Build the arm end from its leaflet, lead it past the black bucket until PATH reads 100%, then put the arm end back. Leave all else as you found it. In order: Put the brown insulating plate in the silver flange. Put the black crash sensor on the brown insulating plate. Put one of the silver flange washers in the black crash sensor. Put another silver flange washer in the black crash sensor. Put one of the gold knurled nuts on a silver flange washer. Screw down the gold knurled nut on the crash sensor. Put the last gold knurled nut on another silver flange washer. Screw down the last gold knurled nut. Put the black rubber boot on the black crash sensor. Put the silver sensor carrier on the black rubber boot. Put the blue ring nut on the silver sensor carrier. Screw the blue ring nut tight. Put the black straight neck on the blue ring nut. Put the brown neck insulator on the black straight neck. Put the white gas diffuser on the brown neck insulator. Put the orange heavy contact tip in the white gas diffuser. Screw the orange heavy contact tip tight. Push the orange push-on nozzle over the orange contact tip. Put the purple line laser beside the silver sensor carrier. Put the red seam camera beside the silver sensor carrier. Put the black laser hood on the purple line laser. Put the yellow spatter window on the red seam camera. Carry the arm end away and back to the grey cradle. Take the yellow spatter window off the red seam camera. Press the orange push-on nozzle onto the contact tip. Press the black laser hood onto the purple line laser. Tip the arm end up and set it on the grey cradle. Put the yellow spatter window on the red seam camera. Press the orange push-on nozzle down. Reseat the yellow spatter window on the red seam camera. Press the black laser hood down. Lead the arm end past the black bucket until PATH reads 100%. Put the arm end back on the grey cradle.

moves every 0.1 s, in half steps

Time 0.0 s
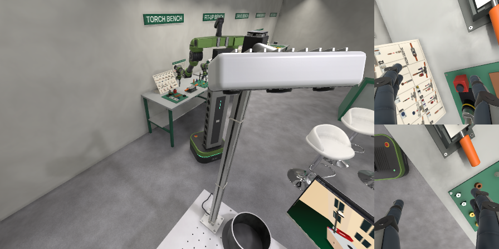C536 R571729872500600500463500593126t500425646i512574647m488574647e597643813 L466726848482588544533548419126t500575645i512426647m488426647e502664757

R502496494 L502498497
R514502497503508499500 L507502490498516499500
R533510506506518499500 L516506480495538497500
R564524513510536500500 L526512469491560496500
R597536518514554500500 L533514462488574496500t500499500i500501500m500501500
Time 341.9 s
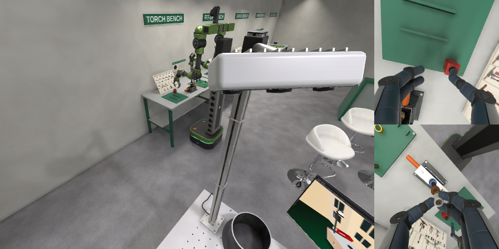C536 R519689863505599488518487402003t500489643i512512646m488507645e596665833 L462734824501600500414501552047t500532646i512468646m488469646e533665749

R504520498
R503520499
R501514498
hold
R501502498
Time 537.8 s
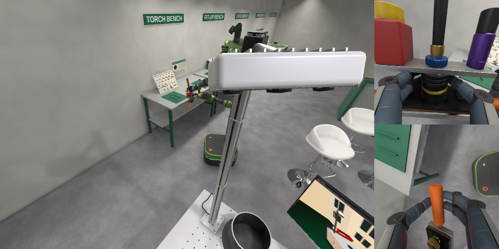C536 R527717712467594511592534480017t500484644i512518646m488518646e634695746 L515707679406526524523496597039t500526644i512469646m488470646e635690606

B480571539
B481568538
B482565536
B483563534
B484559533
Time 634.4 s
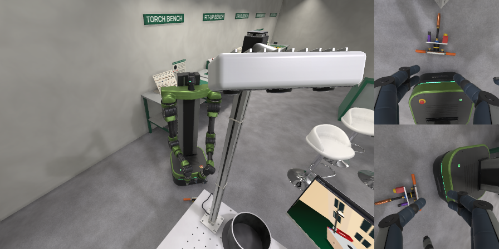C536 R506846490495588548495452588041t500470645i512529647m488529647e469783556 L540847485498600508400498494065t500542646i512460647m488460647e567780567

L499502502
R499504502 L499504502
R499512502e501512498 L501512503e500512500
R501522503e500522500 L502520501e500522500
R501532503e501534498 L502532501e500534500
R502540501e501544498 L500540500e501544498
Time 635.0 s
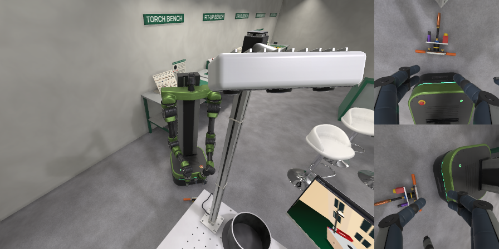C536 R506849490495588548495452588041t500470645i512529647m488529647e469785557 L540850485498600508400498494065t500542646i512460647m488460647e567783567

R500550500e501552498 L499550502e499552497
R500560500e501558498 L499560502e499556497
R500570500e501558498 L499570502e499558497
R499570502e501558498 L500570500e499558497
R499564502e501558498 L500566500e499558497
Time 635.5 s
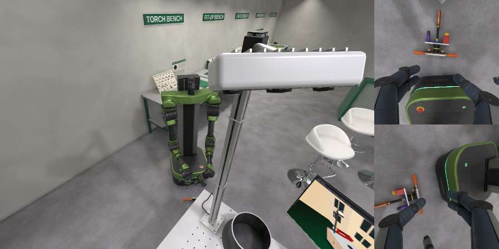C536 R506860490495588548495452588041t500470645i512529647m488529647e469796556 L540862485498600508400498494065t500542646i512460647m488460647e567793567

R499560502e500558500 L500560500e499558497
R500558500e501558498 L501558503e501558498
R500558500e501558498 L501558503e501558498
R500556500e501558498 L499556502e500558500
R500558500e501558498 L500558500e499558497
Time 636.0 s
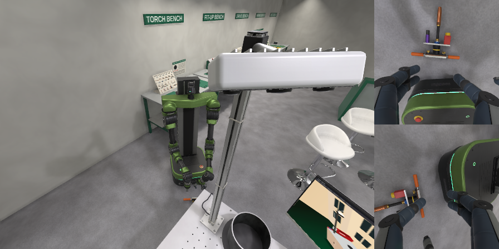C536 R505872490495588548495452588041t500470645i512529647m488529647e469807556 L540873485498600508400498494065t500542646i512460647m488460647e567804567

R502556501e500558500 L500556500e499558497
R502556501e500558500 L500556500e501558498
R502558501e500558500 L500558500e501558498
R499558502e500558500 L500558500e500558500
R499558502e500558500 L500558500e500558500
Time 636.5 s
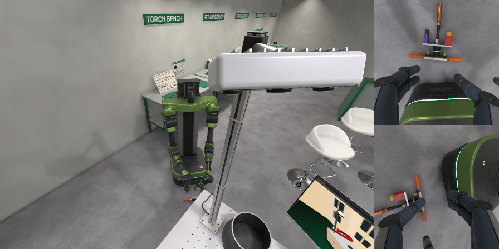C536 R506883490495588548495452588041t500470645i512529647m488529647e470818556 L540884485498600508400498494065t500542646i512460647m488460647e567815566

R499556502e500558500 L500556500e500558500
R500554500e501558498 L501554503e500558500
R500558500e501558498 L501558503e500558500
R500558500e501558498 L501558503e500558500
R500558500e501558498 L500558500e501558498
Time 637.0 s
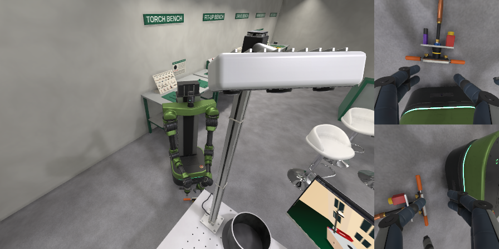C536 R506894490495588548495452588041t500470645i512529647m488529647e470829556 L540895485498600508400498494065t500542646i512460647m488460647e567826567

R500558500e501558498 L500558500e499558497
R500556500e500558500 L500556500e499558497
R500558500e500558500 L500556500e500558500
R500558500e500558500 L500558500e500558500
R499558502e500558500 L500558500e500558500
